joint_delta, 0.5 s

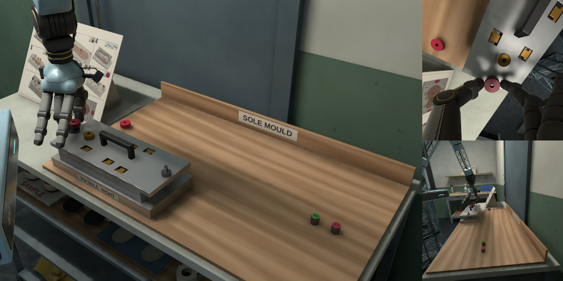R joints -34 35 35 128 -42 29 -137, 284 446 122, 0 -1 -100, -51 -86 1, 32, tips 0 -29 175, 30 125 157, 0 26 178, -30 122 159. Torso joints 600. Base. Camera 314 -640 729, 26 79 -55, 95 -32 0

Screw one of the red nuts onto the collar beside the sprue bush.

R425474410502597464761480t500522492i500492506m500466485r500495504 B500500500
